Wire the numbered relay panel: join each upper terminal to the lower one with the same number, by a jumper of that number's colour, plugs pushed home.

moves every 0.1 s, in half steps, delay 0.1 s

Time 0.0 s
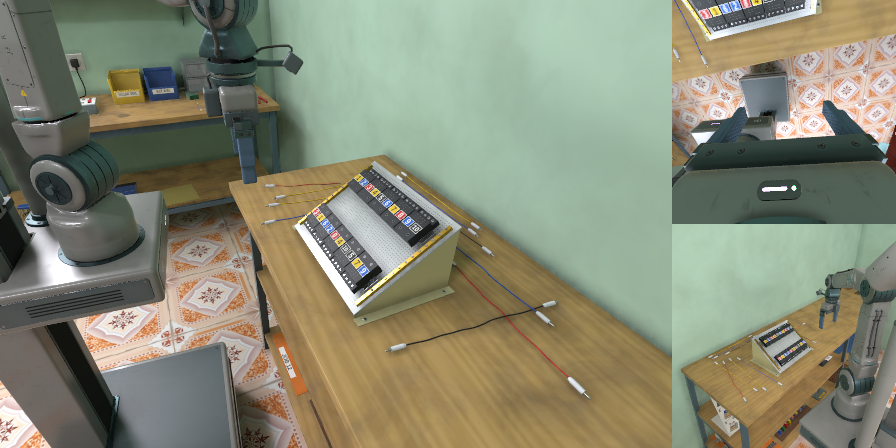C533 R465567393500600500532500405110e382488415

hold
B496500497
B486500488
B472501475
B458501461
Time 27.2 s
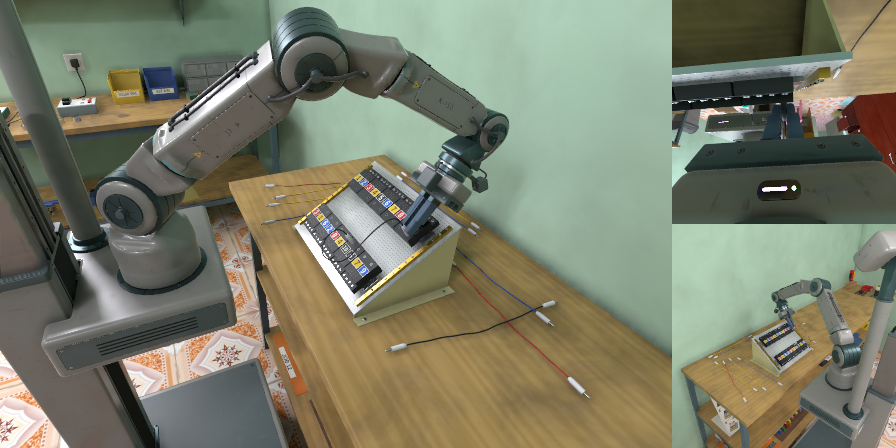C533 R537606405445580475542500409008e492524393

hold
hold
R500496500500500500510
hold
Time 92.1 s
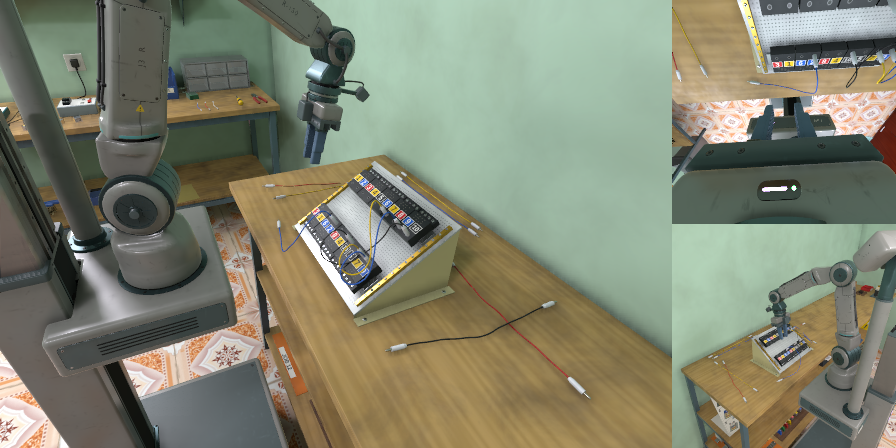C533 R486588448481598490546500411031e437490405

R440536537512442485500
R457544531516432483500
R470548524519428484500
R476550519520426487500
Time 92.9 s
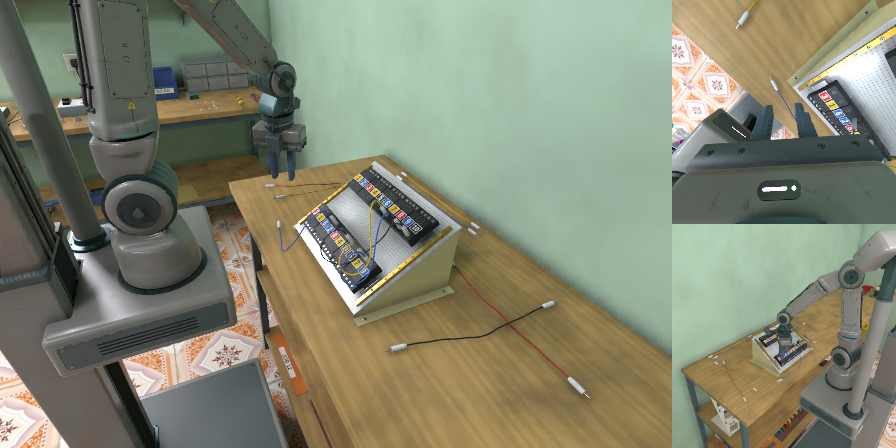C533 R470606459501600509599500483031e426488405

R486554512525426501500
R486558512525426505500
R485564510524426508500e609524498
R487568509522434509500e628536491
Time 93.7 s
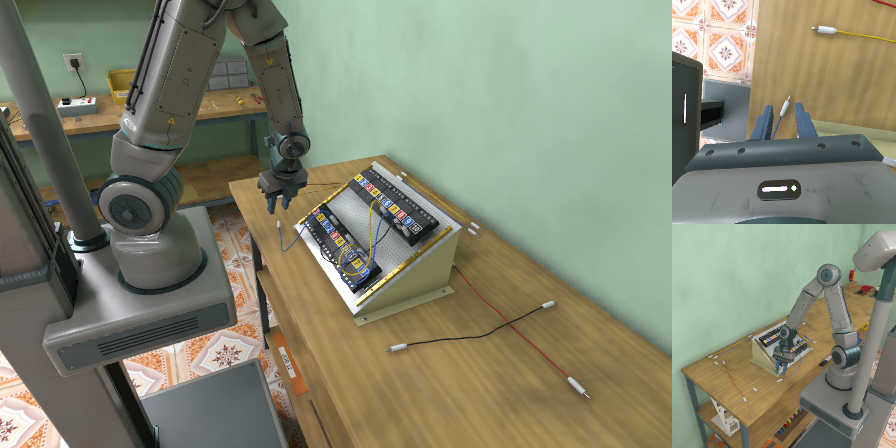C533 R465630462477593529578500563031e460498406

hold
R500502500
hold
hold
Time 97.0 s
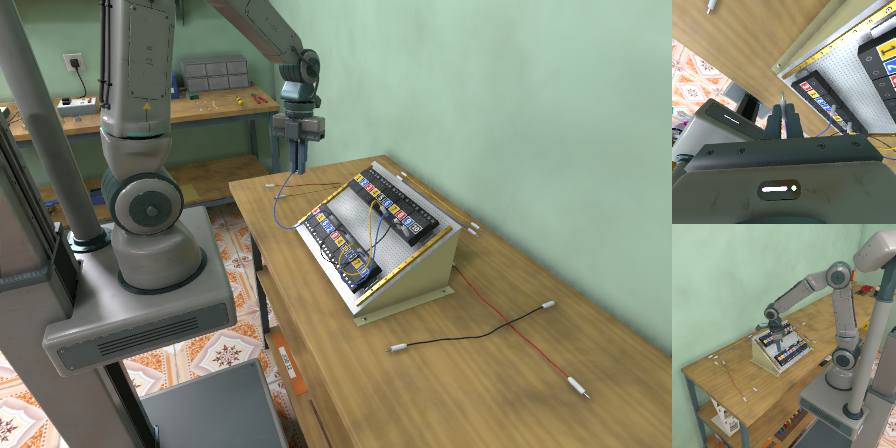C533 R481599457494598482595500467007e436491413

R553464477472560519500
R560470476475560522500
R568480479476560523500
R573500485479556524500
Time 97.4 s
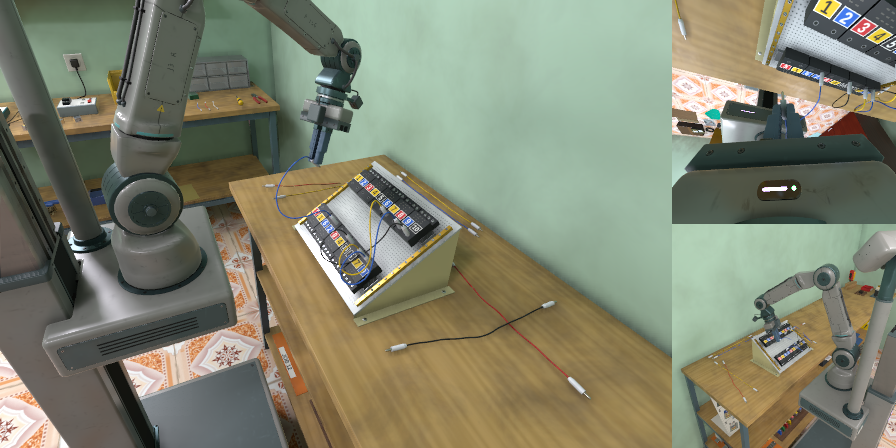C533 R492592453472591470573500432007e449496420

R575520493483552524500
R566540502489536519500
R551550508495522512500
R530544510
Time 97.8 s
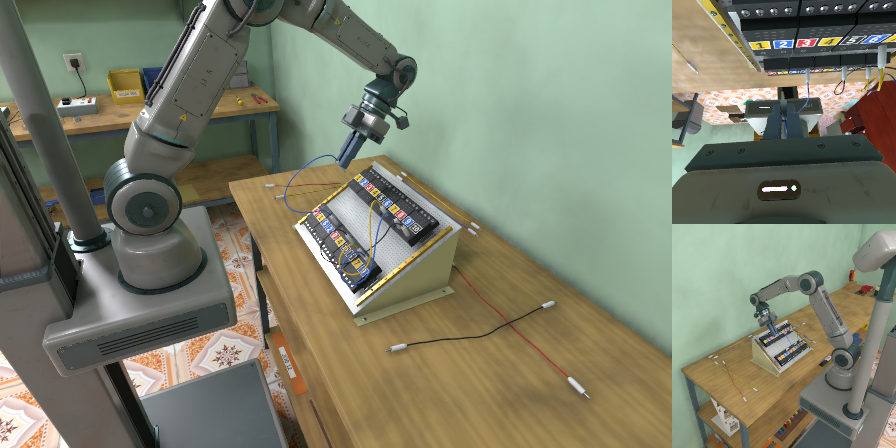C533 R506594451448581473545499411007e468508426

R517528507
R508512503
hold
hold
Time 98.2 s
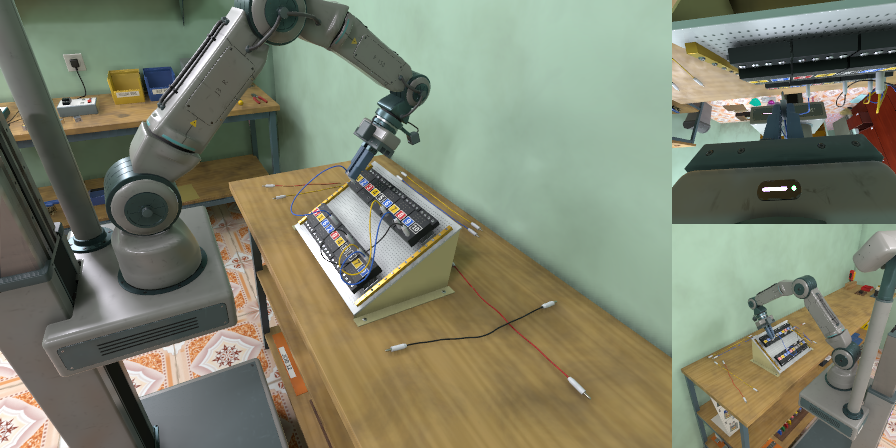C533 R511601452446580474542499409007e474513429

hold
R503506501
R506514504
R506514504
R505510502502500499500
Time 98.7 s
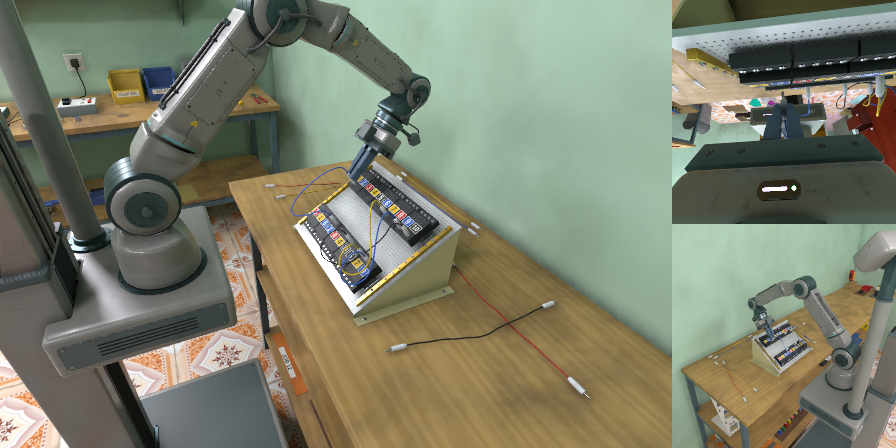C533 R511602453446580474542499409007e475514429

R505508502
R506510504
R509516504
R512520505
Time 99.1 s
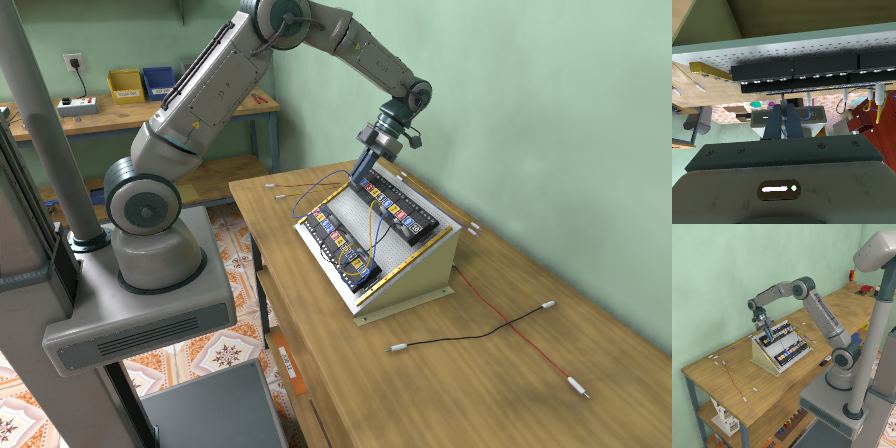C533 R512604453446580475542500409007e476515430

R514522506
R514524506
hold
R509516504
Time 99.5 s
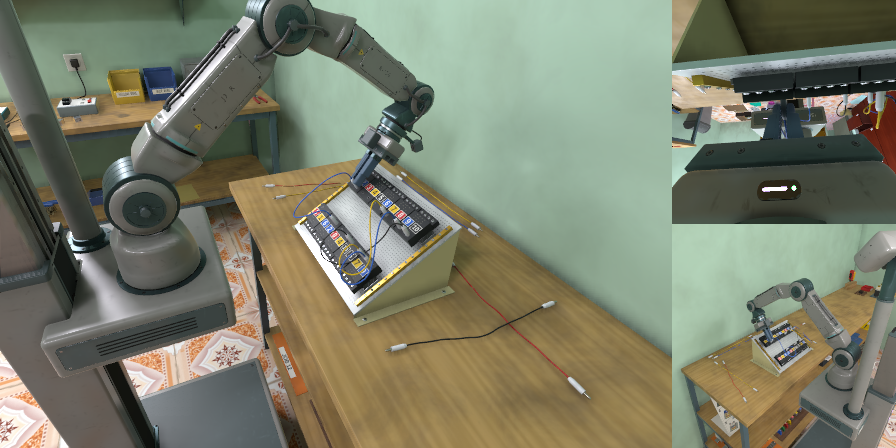C533 R514606454445579474542500409007e479518431

hold
hold
R505508502
R500500500
R499498498
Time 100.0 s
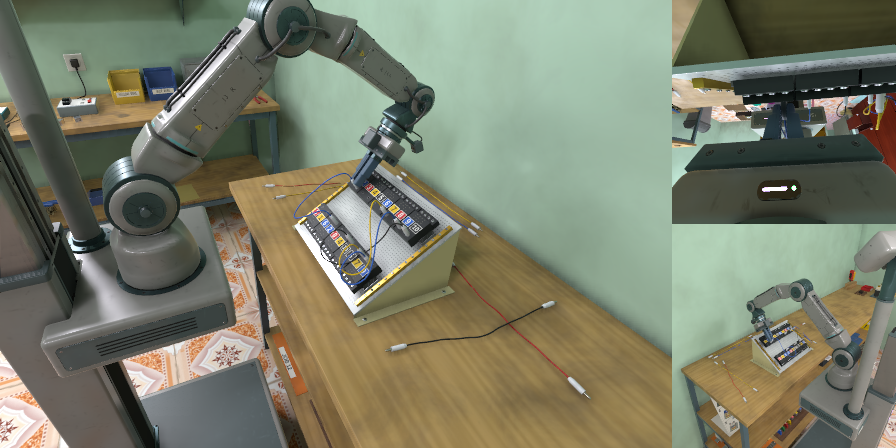C533 R514606454445579474542500409007e479518431

hold
hold
R500498500500500500510
hold
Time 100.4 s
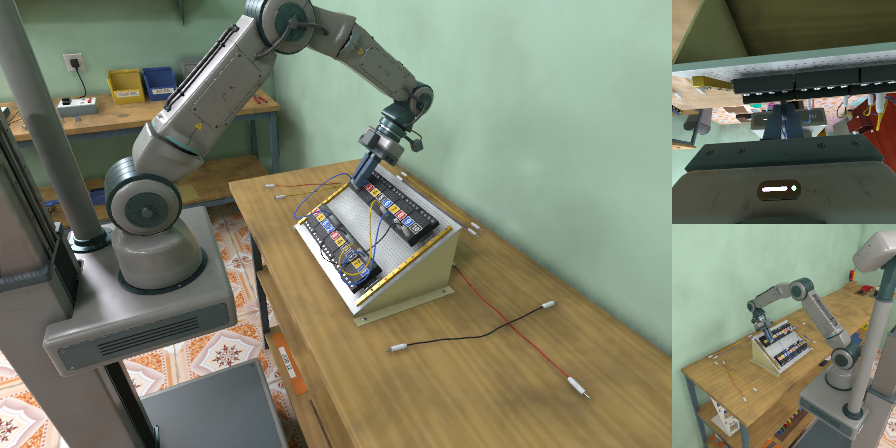C533 R514606454446581475542500409007e478517430

hold
hold
R503494501
R508486503
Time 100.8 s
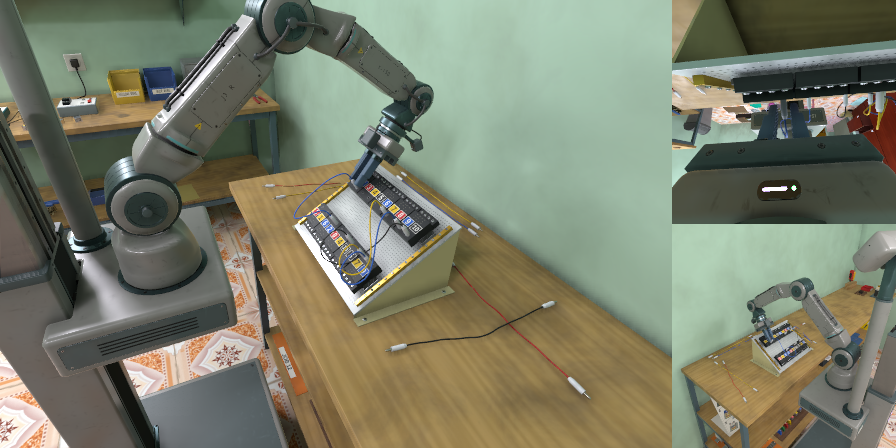C533 R514606454446580475542500409017e478517430

R519468511499500498500
R531446520501498497500
R534430536504490491507
R528428555508480485500
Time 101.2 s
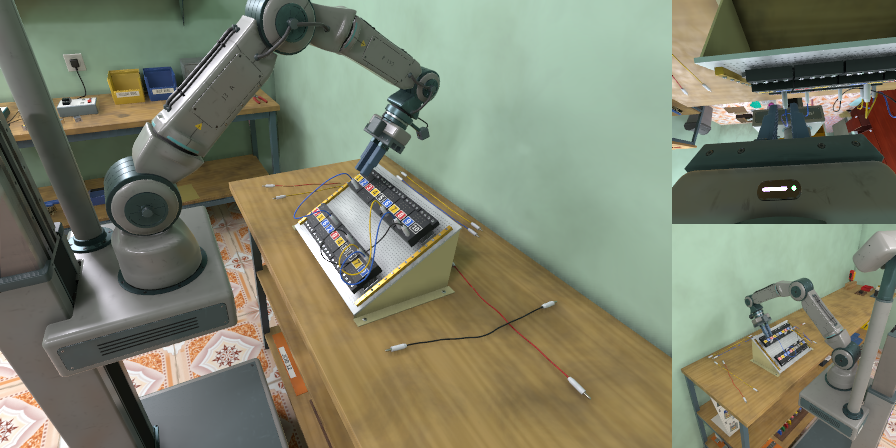C533 R518598457448581475543500410021e478517431

R525442575513472478500
R532466594517464471500
R544488603524458468500
R551504609528454468500
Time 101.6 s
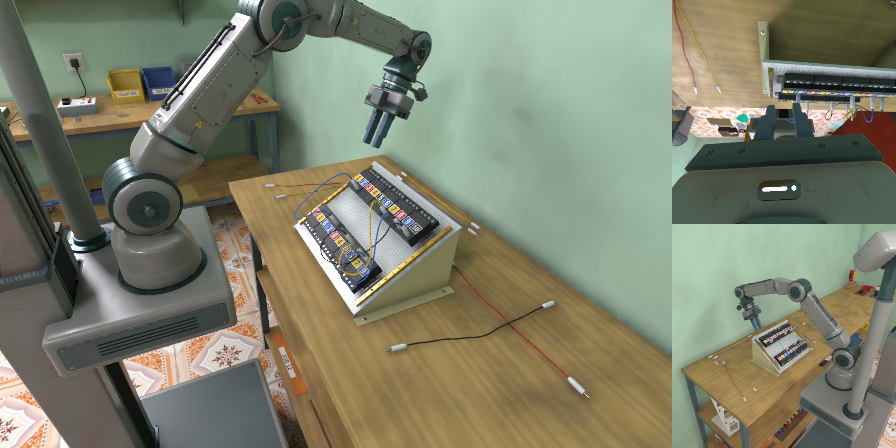C533 R524588473467591474561499421024e475516435

R557516608533452468500
R561526606537450467500
R559540602544448471500
R556552597547446474500
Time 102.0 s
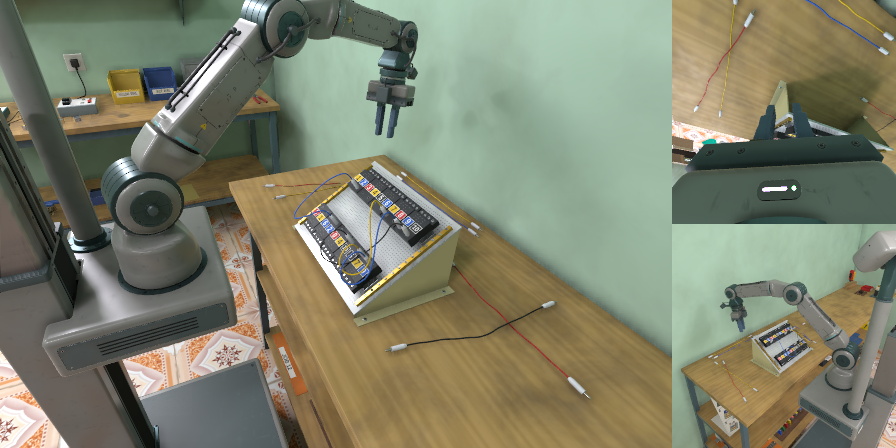C533 R535591495494599491584500445024e474520441

R554564592547446478500
R549572587549448482500
R545580580548450489500
R544586572547452492500
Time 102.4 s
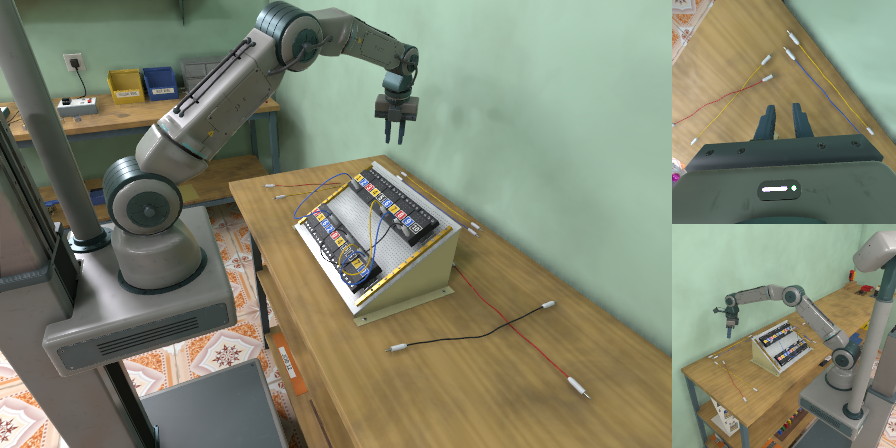C533 R545604513505597524598500479024e480525439

R541588567543456496500
R538588561540462500500
R534582552532470501500
R529576544523478502500
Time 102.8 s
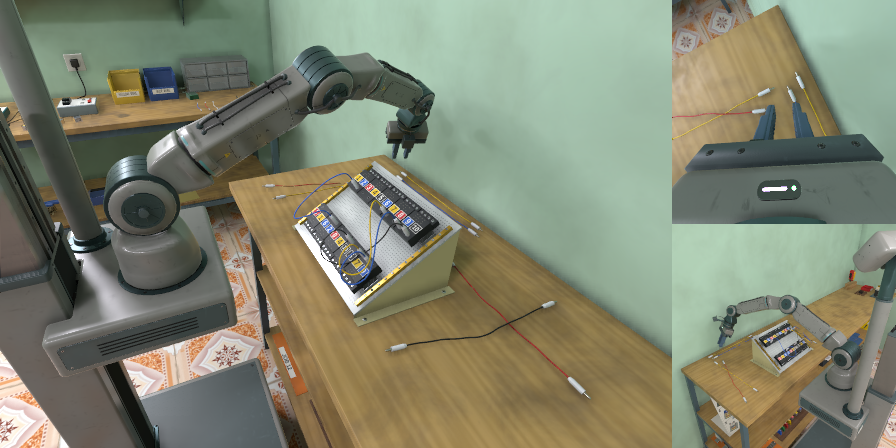C533 R552621527495587550600500509024e494543437

R522558534514486502500
R514540522507494501500
R508520512
R502506504502500499500
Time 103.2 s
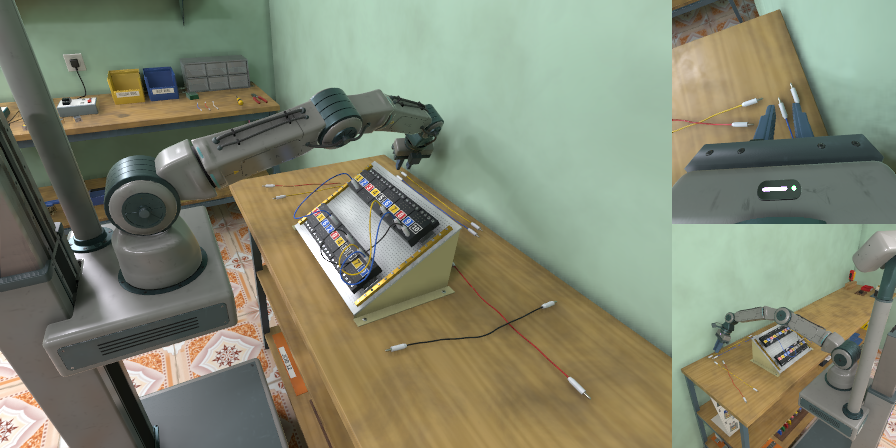C533 R556631533490582556598500517024e500562440

hold
hold
R500500500
hold
R500504500
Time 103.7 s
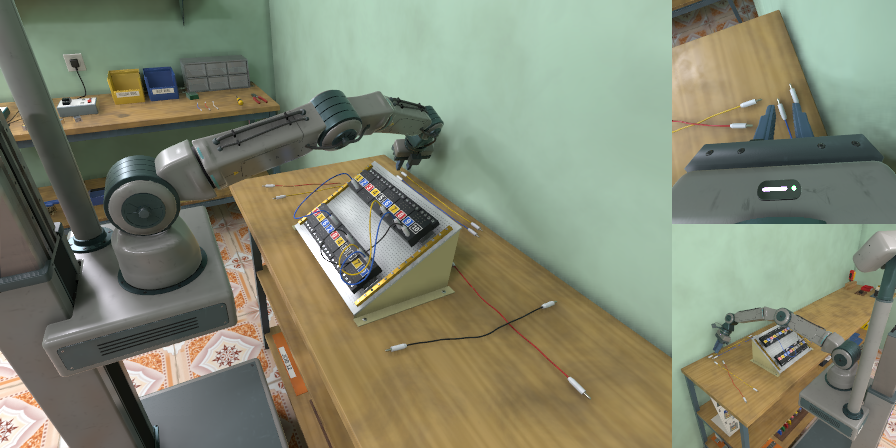C533 R557631533490582557598500517024e500563441

R497520504
R492538506498500501500
R492544506
R497536504
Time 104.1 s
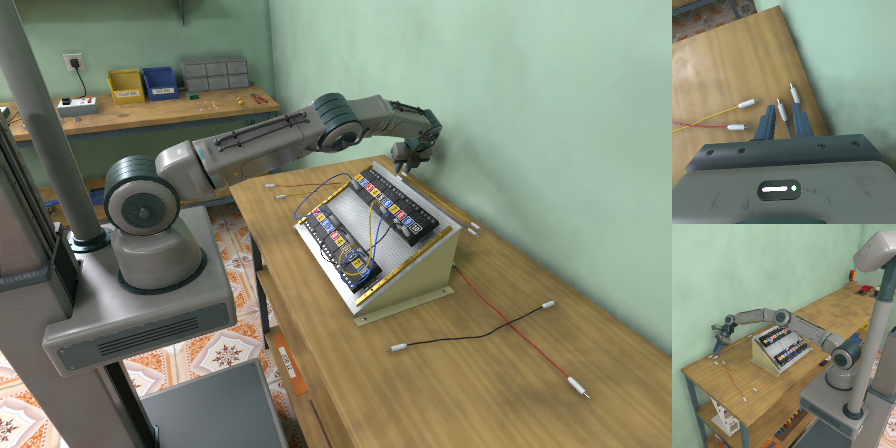C533 R556635534490582556598500517024e500565442

R500524500
R500514500
hold
hold
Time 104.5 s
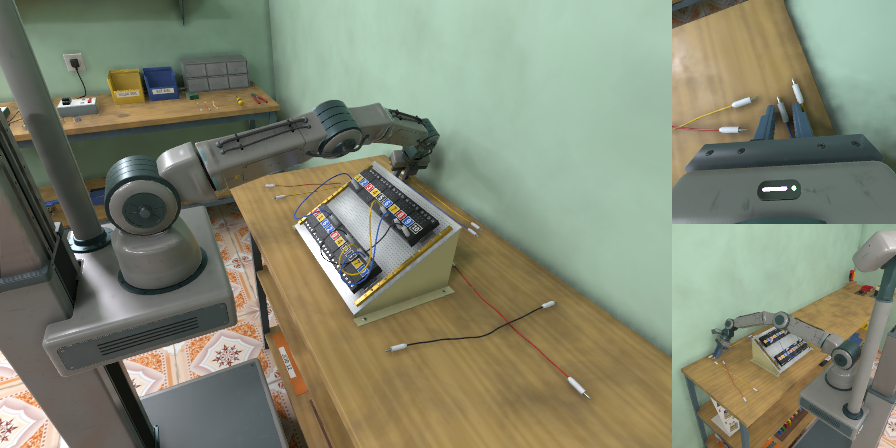C533 R555641534490582556598500517024e500568443

R500502500500500500476
hold
hold
hold
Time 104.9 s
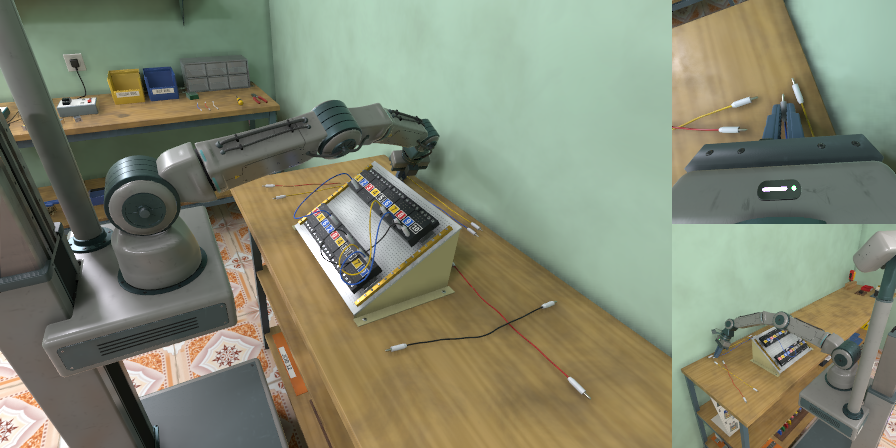C533 R556641534490582556599500517007e500568442

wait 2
R496490497
R489476497497502499500
R476448492493508499500
R458428488487516497500
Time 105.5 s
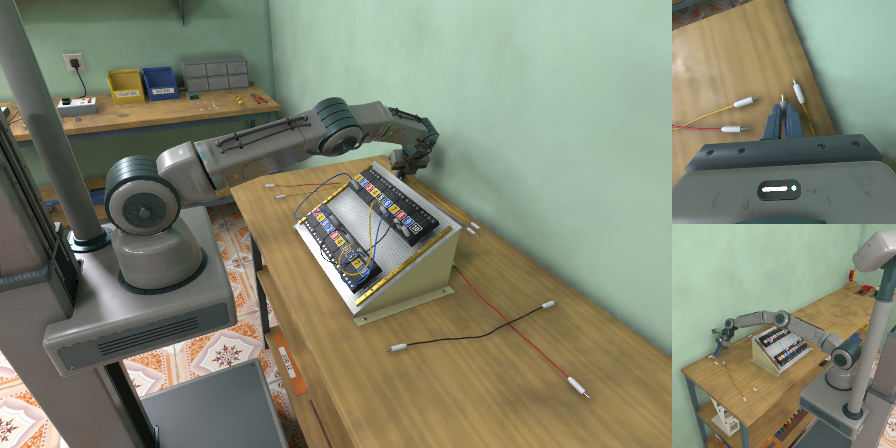C533 R555639534490582556599500517007e500566442

R436418485481524498500
R418424484475530499500
R409430484471536501500
R405434481468540503500
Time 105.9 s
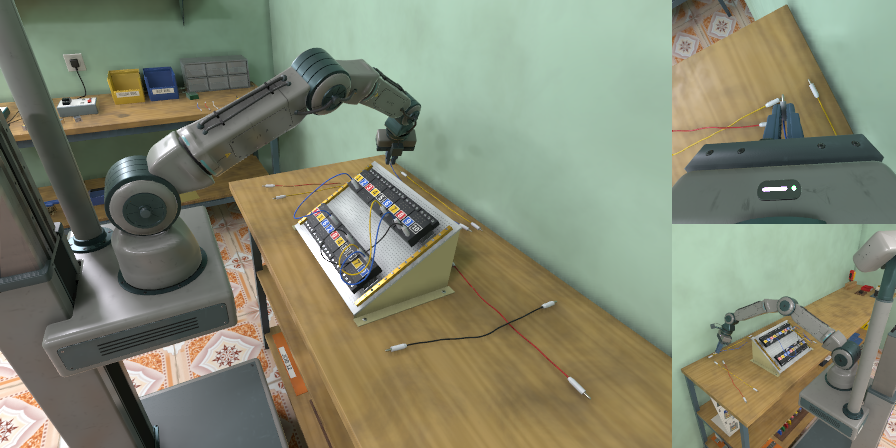C533 R543625531499588547600500502007e491541440

R402434480467544506500
R399436482464546509500
R397436483463548512500
R397434483463550515500
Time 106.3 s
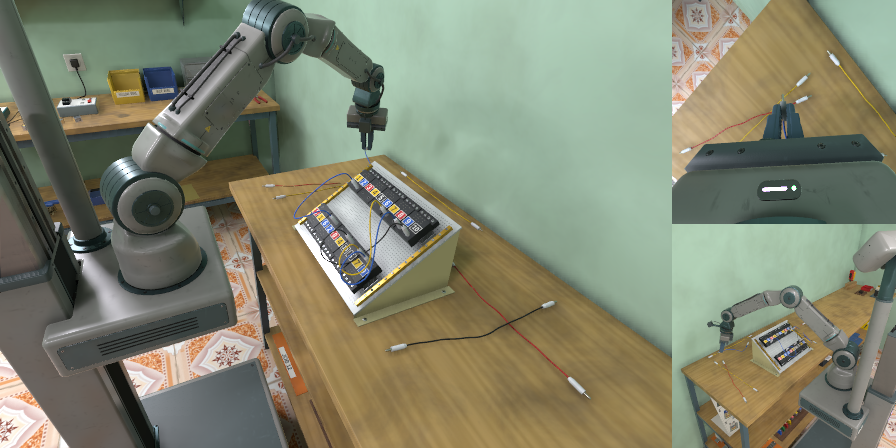C533 R524611527507596525596500472007e471521446

R394434482464550518500
R393432483466548522500
R391434484468548525500
R391432484471546526500
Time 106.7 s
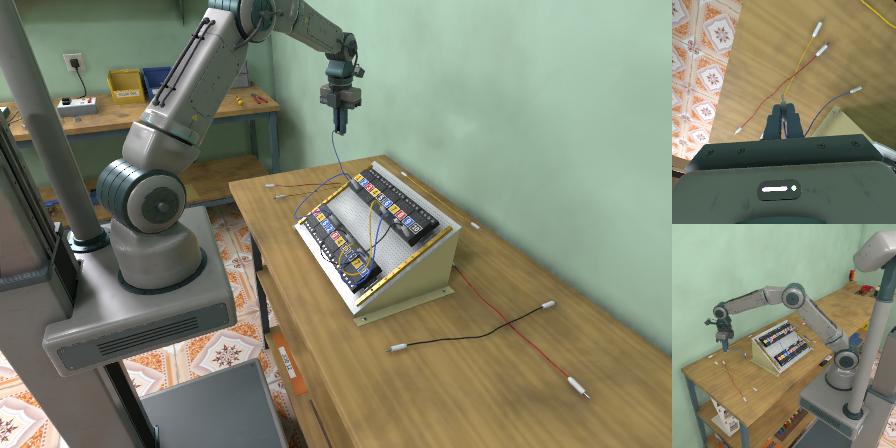C533 R503598523500600500581500441007e457515451

R390432487475544526500
R390430487480542526500
R388430488481538525500
R393436485485532523500
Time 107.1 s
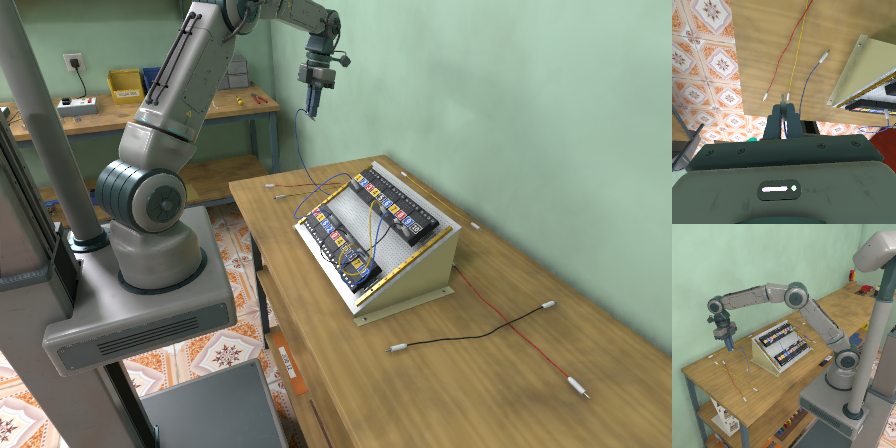C533 R482584520482597486559499419007e451512452

R409452468489524519500
R436474445494516514500
R477502420496510509500
R512524404
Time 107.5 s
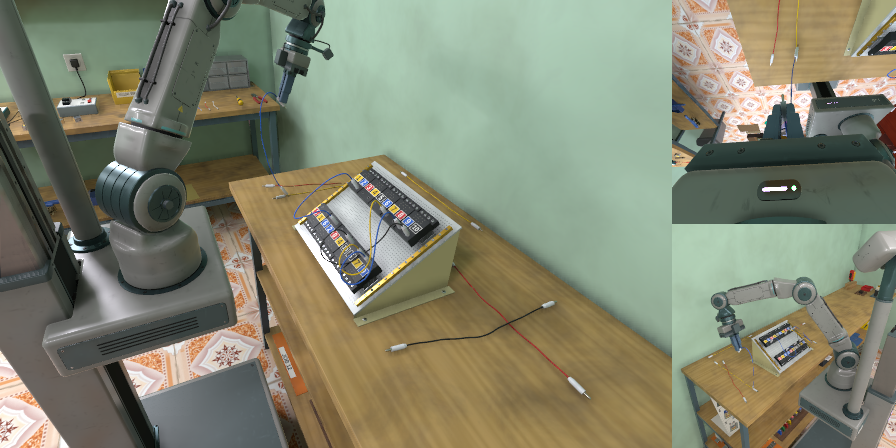C533 R464575513467593483543499410007e444505445

R536532394
R543528390
R543526390
R541530391
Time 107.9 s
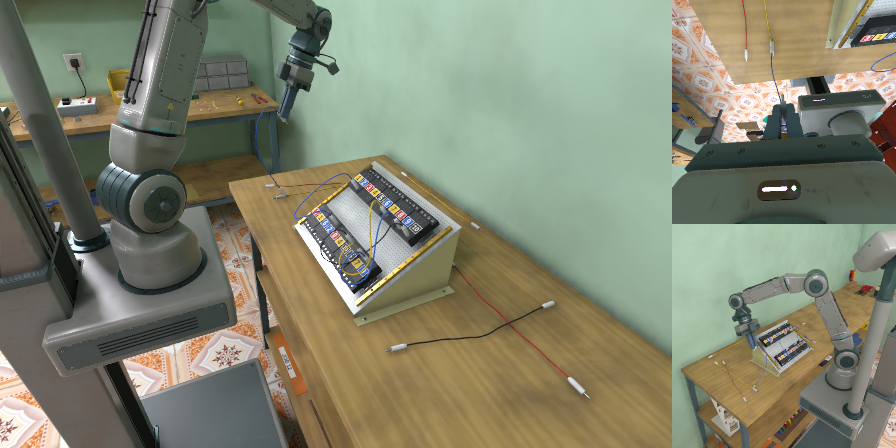C533 R469580493465592483541499409007e443498433

R537538391
R535544392
R531550394
R532552396
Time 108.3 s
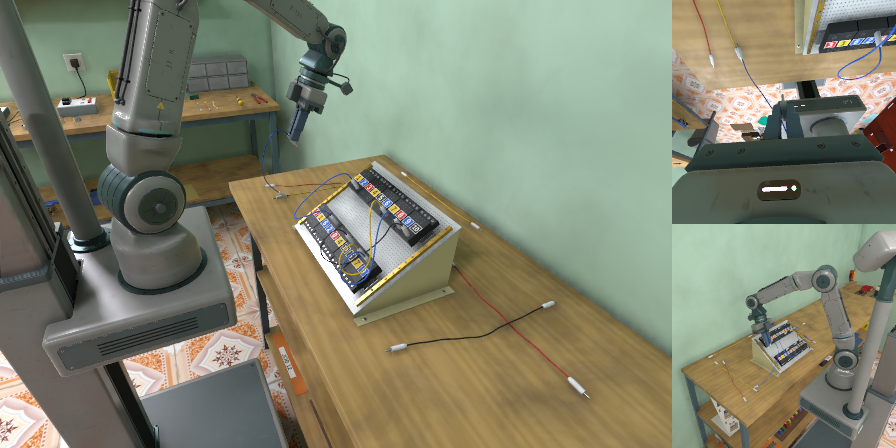C533 R476587471465592483541499409007e442495424

R536550399
R541550400
R548554406
R550558418
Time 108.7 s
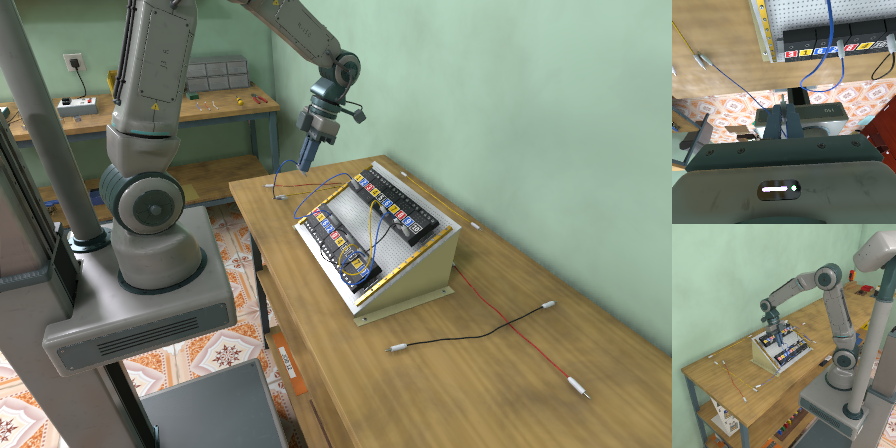C533 R484598450465592483541499409007e444494419

R550560445
R544560473
R532548493
R519530502
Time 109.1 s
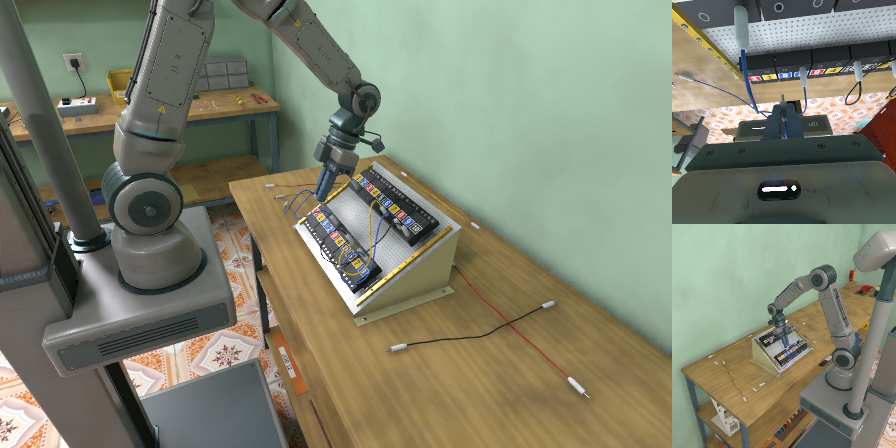C533 R494610438464592483541499409007e454498420

R508512503
hold
hold
hold
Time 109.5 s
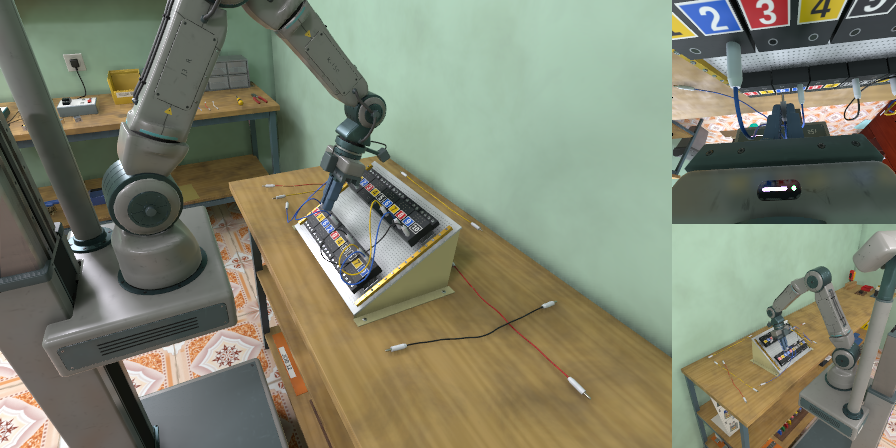C533 R496614438465592483542499409007e457500422

hold
hold
hold
hold
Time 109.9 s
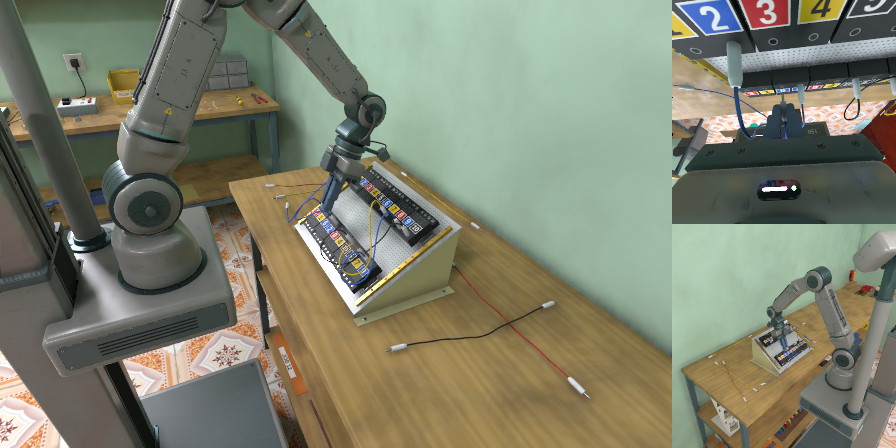C533 R496614438465592483542499409007e457500422

hold
hold
hold
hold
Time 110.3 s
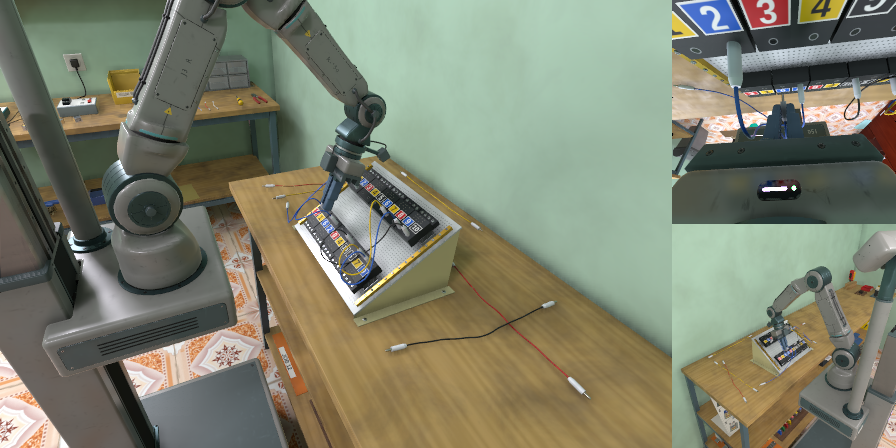C533 R496614438465592483542499409007e457500422

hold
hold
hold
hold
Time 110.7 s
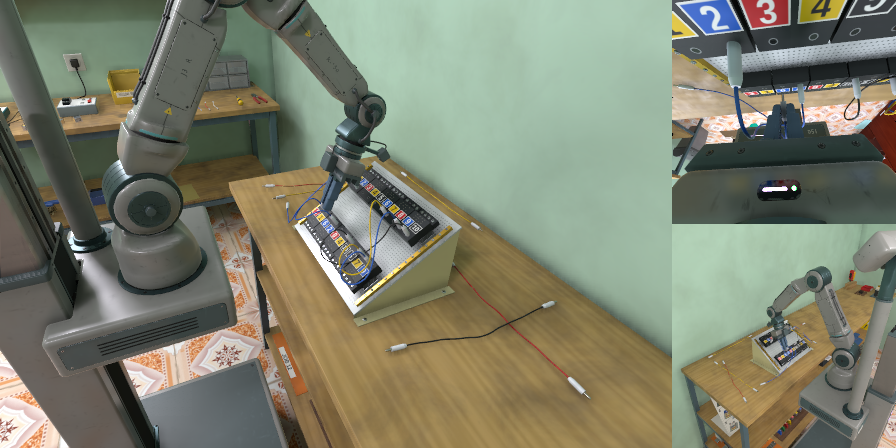C533 R496614438465592483542499409007e457500422

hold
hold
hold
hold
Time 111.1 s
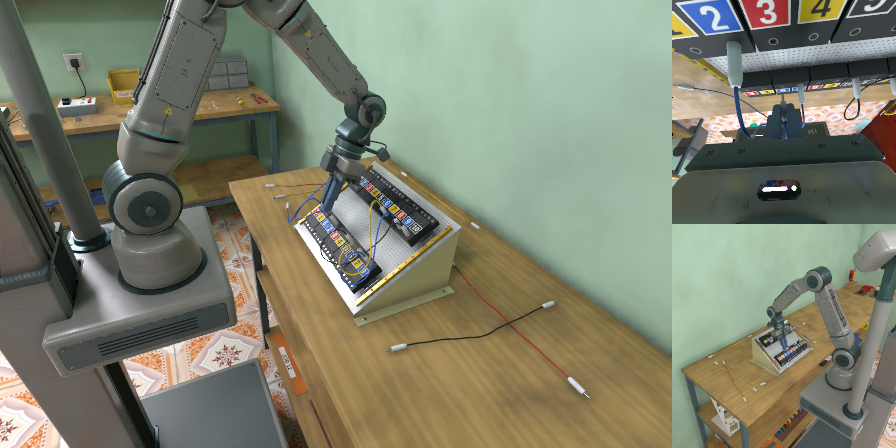C533 R496614438465592483542499409007e457500422

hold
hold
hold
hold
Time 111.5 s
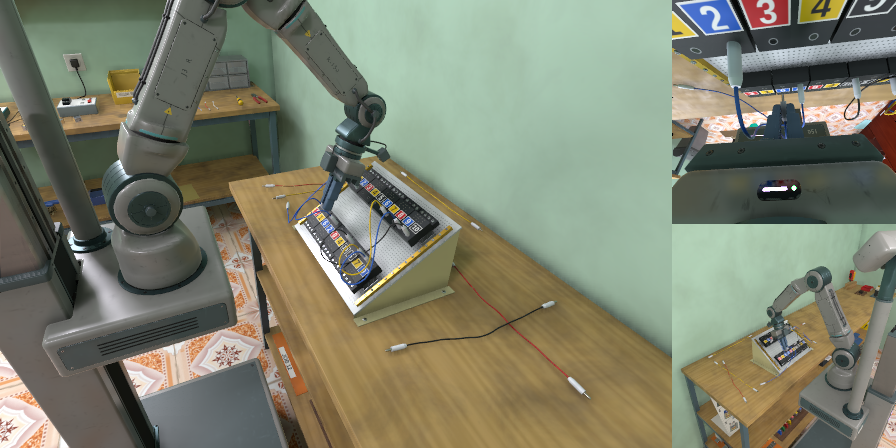C533 R496614438465592483542499409007e457500422

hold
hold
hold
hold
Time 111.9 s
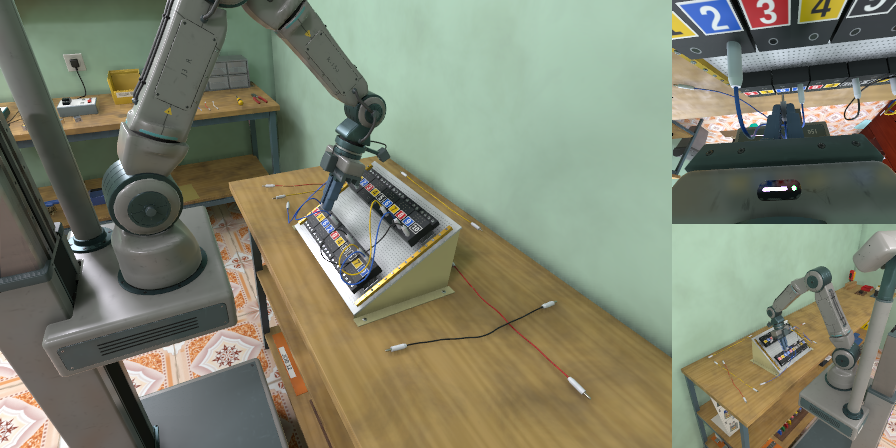C533 R496614438465592483542499409007e457500422

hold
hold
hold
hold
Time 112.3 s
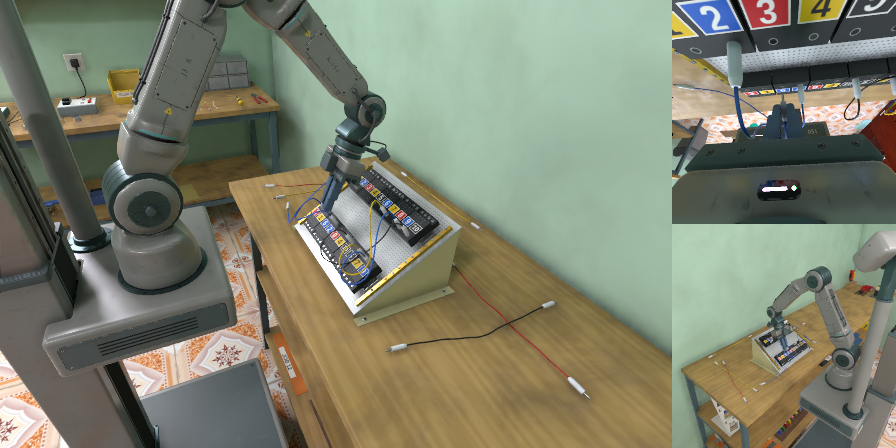C533 R496614438465592483542499409007e457500422

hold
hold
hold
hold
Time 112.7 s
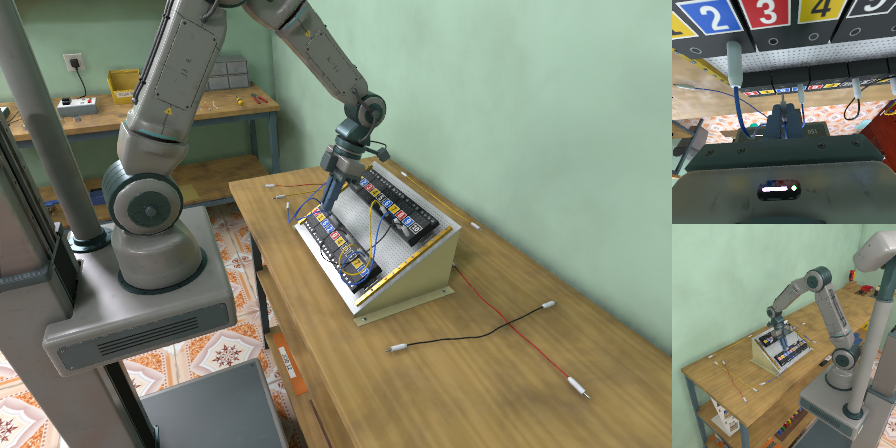C533 R496614438465592483542499409007e457500422

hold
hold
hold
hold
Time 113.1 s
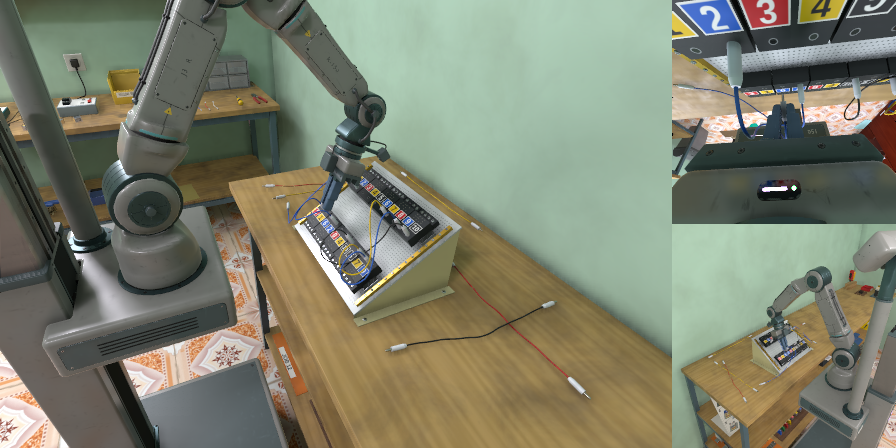C533 R496614438465592483542499409007e457500422

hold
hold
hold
R503506501
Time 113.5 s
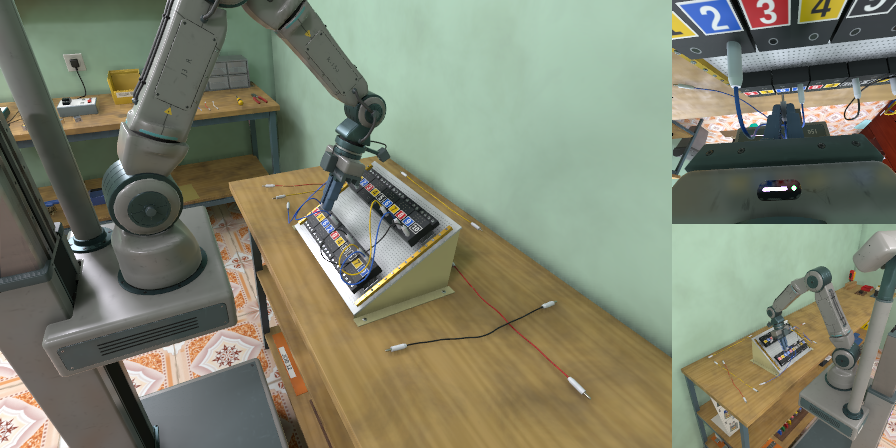C533 R496614438465592483542499409007e457500422

R505512502
R507514501501500502500
R505510502
R506508504
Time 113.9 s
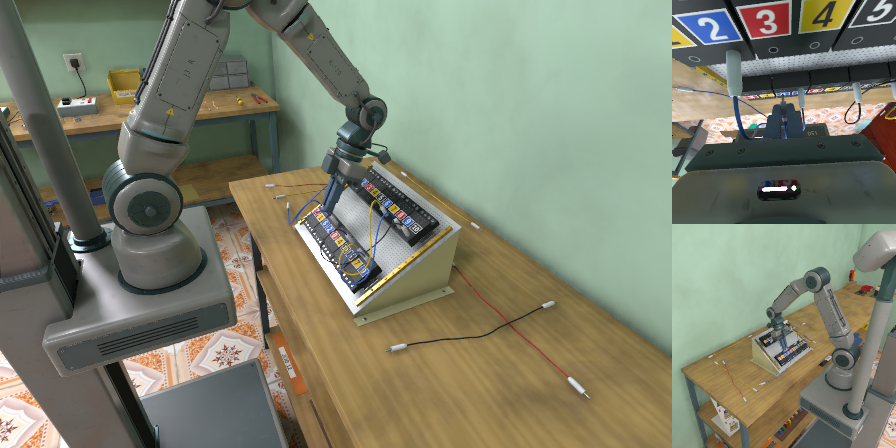C533 R497615439465592483542499409007e459501423

R506510504
R509516504
R512520505
R514524506
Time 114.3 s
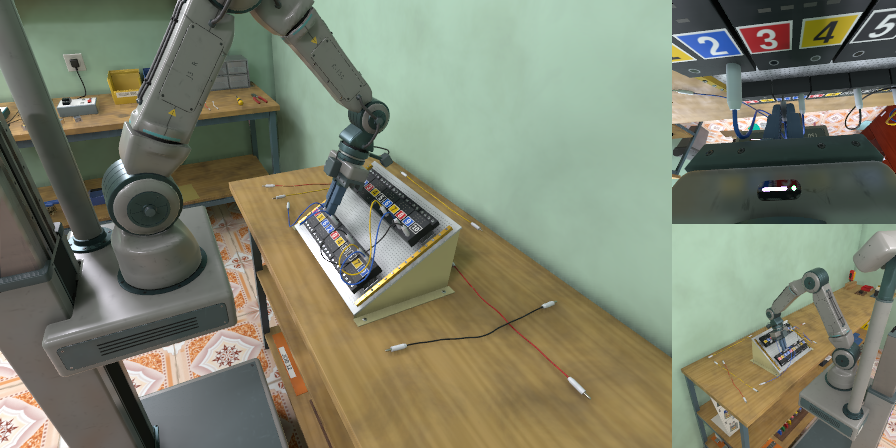C533 R498617439464592483542499409007e461502424

R514524506
R512520505
hold
hold
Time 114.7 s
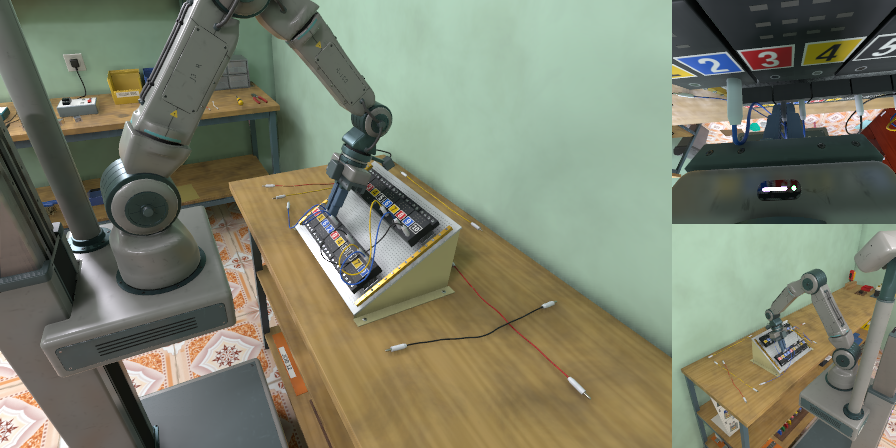C533 R499619440463591483542500409007e463504425

R505510502
R500500500
R500498500
R500498500
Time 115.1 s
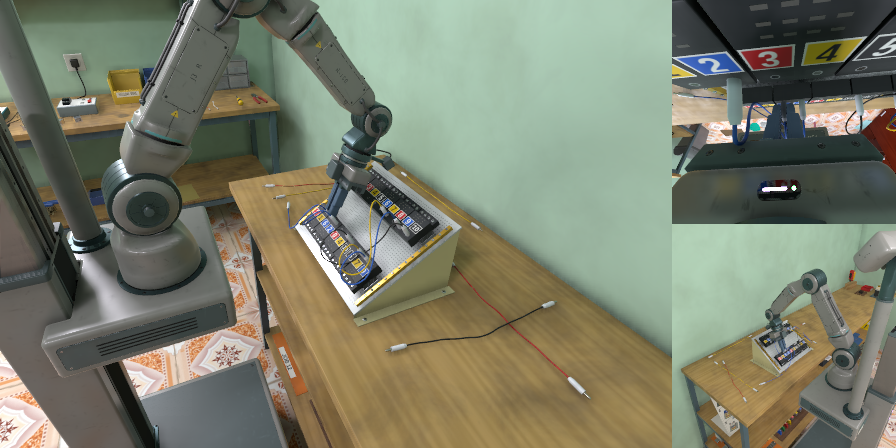C533 R499619440464592483542500409007e462503425

hold
hold
R500498500500500500510
hold
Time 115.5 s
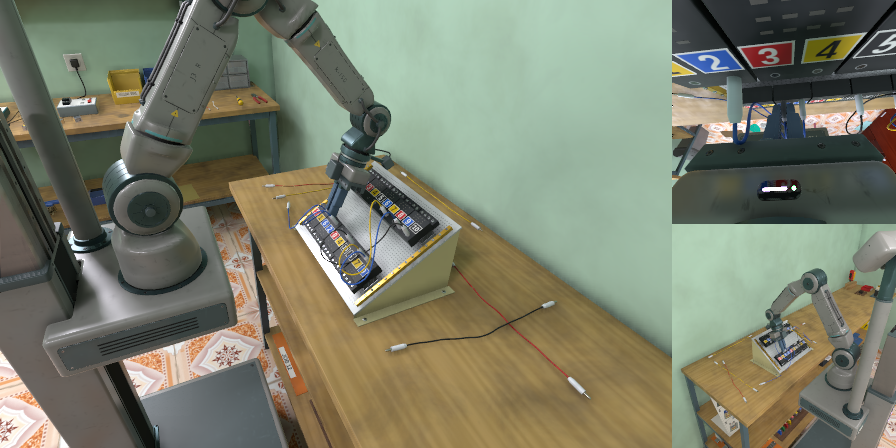C533 R499619440464592483542499409007e462503424

hold
hold
R503494501
R508484503
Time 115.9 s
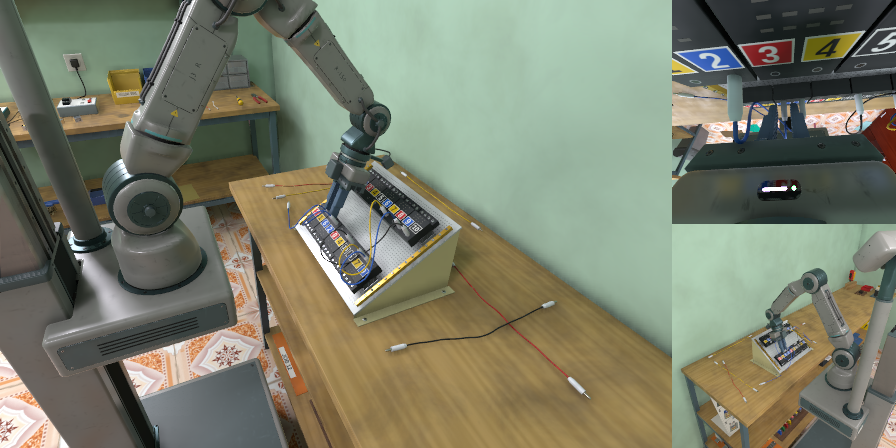C533 R499618440464592483542499409017e462503424

R516462505
R526436511
R529412517499496498500
R527400522502488495500
